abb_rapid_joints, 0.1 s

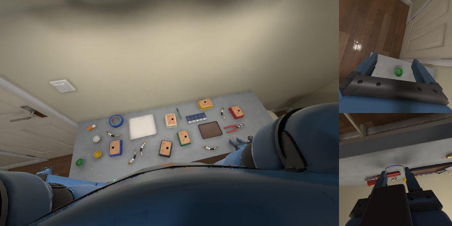R joints 86 0 76 46 -79 81, 259 -544 32, 70 3 -71, -4 100 0, 50. L joints 70 -6 113 0 -72 -150, 230 628 174, 20 54 -82, 95 9 29, 94. Torso joints 801. Base. Head -11 60. Camera 96 -13 910, 49 -10 -87, -19 -98 0
T_ROB_R: MoveAbsJ [86.2,-0.2,76.3,45.8,-79.1,81.3], vmax, fine, tool0;
T_ROB_R: g_MoveTo 50.1;
T_ROB_L: MoveAbsJ [69.9,-6.3,113.1,-0.1,-71.7,-149.7], vmax, fine, tool0;
T_ROB_L: g_MoveTo 94.0;
Set_torso [801.3];
Set_base [0.0,0.0,0.0];
Set_head [-11.0,60.0];

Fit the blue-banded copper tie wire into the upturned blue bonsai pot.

T_ROB_R: MoveAbsJ [84.9,-3.1,87.2,43.9,-83.1,84.6], vmax, fine, tool0;
T_ROB_R: g_MoveTo 49.8;
T_ROB_L: MoveAbsJ [70.0,-6.3,113.0,-0.1,-71.7,-149.7], vmax, fine, tool0;
Set_base [0.0,0.1,0.0];
Set_head [-11.0,59.9];
